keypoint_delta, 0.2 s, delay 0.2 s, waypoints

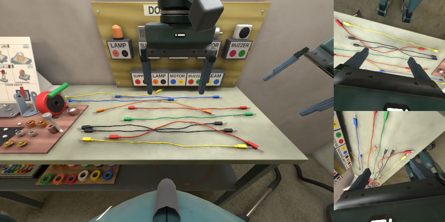R 318 158 260, -46 87 19, 55 44 -71, 110. L 21 129 238, 0 100 0, -100 0 0, 110. Base. Head 0 40. Camera 336, 0 64 77, 100 0 0

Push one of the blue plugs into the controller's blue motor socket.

R440494525529534495540501487 L500500500 B499500500 E500500
